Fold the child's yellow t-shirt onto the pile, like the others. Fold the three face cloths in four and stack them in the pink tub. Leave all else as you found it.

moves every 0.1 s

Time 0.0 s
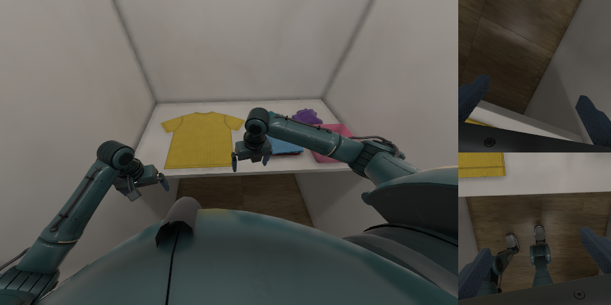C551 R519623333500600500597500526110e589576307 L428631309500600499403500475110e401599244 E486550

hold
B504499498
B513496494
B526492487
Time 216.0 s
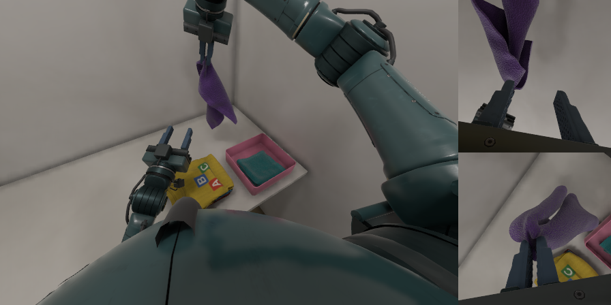C551 R480547377479593531597524494007e552525326 L462580338516487598401500516051e434615218 E486550

B497504558
B497505566
B497505571
B497505574
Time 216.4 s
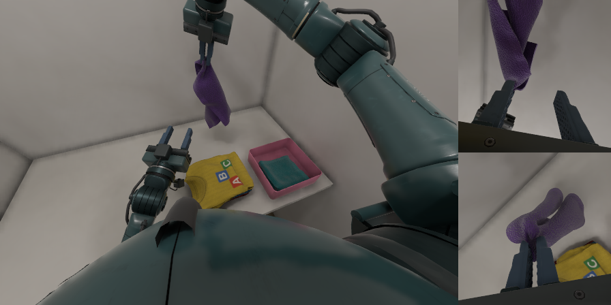C551 R480547377479593531597524494007e552525326 L462580338516487598401500516051e434615218 E486550

B496504573
B497504566
B497504559
B498503547
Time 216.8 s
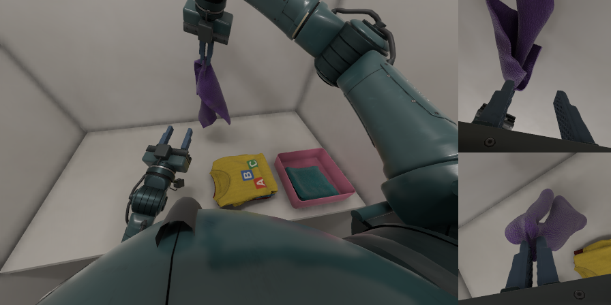C551 R480547377479593531597524494007e552525326 L462580338516487598401500516051e434615218 E486550

B498502534
R501500500501499501500 B499501520
hold
hold
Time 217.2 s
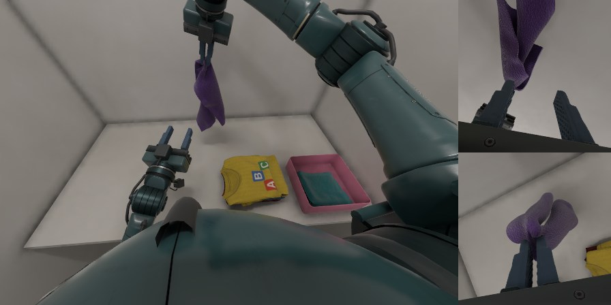C551 R480547377479593531597524494007e552526326 L462580338516487598401500516051e434615218 E486550

hold
hold
hold
hold
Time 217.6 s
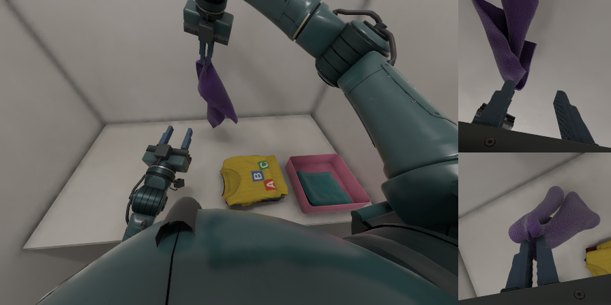C551 R480547377478593531597524494007e552526326 L462580338516487598401500516051e434615218 E486550

hold
hold
hold
L500501508500504500500
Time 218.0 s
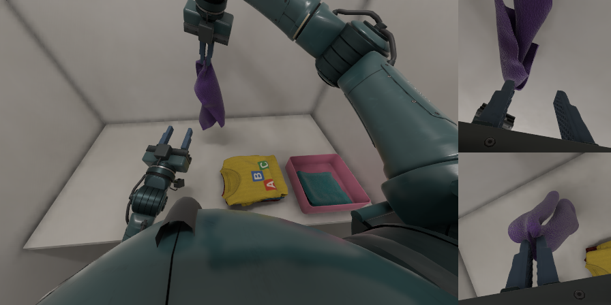C551 R480547377478593531597524494007e552526326 L462580338516487598401500516051e434615218 E486550

L499501516500507500497
L498502520499509500500
L498502519499509500500
L498502518499509500500
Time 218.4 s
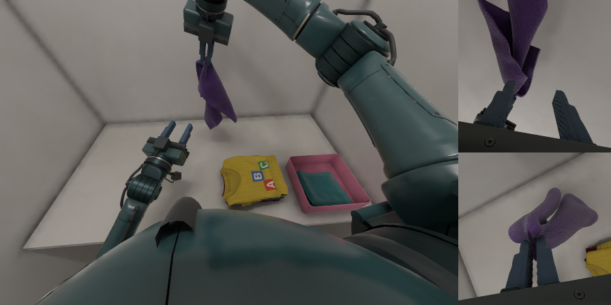C551 R480547377479593531597524494007e552526326 L462580345527487595404500527048e420612227 E486550

L498502518499508501500
L499502519500508501500
L499502519500509500500
L498502519499509500500
